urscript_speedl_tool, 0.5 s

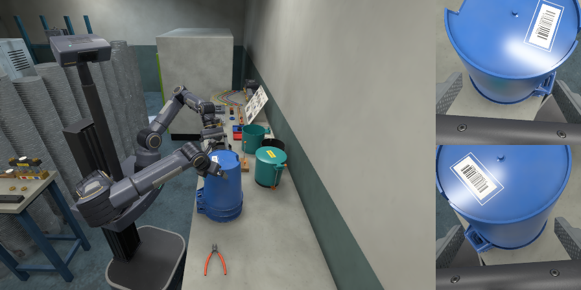R -18 597 715, 31 80 52, 86 0 -51, 110. L -7 596 874, 22 80 -56, -93 0 -37, 110. Base. Camera 908, 0 54 84, 100 0 0

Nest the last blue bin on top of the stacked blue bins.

speedl(in_tool([-0.027, -0.034, -0.175, 0.00, 0.00, 0.00]), a=5) # right
rq_move(0) # right
speedl(in_tool([0.016, -0.073, -0.130, 0.02, -0.34, -0.02]), a=5) # left
rq_move(0) # left
set_base([0.000, 0.000, 0.000])
